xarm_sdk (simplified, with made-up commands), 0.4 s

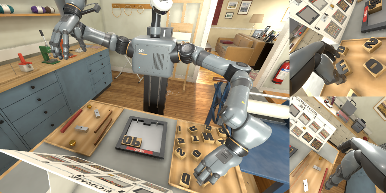R 508 -233 393, 0 0 -100, 100 0 0, 96, tips 17 -13 122, 29 106 123, 6 107 125, -18 107 121. L 644 357 48, 0 0 -100, -71 70 0, 56, tips 16 -11 124, 27 -83 124, 6 -83 124, -13 -40 67. Base. Camera 945 201 538, -80 -23 -55, -29 96 2
right.set_servo_cartesian([507.7, -232.6, 393.3, -180.0, 0.0, 90.0])
right.set_gripper_position(850)
right.move_thumb(16.9, -12.7, 121.9)
right.move_index(29.1, 106.0, 123.5)
right.move_middle(5.6, 107.0, 124.6)
right.move_ring(-18.0, 106.8, 121.1)
left.set_servo_cartesian([644.5, 357.0, 48.0, -179.9, 0.1, -134.4])
left.set_gripper_position(498)
left.move_thumb(16.3, -10.6, 123.6)
left.move_index(26.9, -83.3, 124.4)
left.move_middle(5.6, -83.5, 124.5)
left.move_ring(-13.1, -40.0, 66.8)
base.move(0.0, 0.0, 0.0)

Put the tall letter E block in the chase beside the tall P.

left.set_servo_cartesian([644.2, 356.2, 32.4, -179.9, 0.1, -133.9])
left.set_gripper_position(507)
left.move_thumb(16.4, -9.9, 123.6)
left.move_index(26.5, -83.8, 124.4)
left.move_middle(5.6, -84.0, 124.5)
left.move_ring(-13.1, -40.0, 66.9)
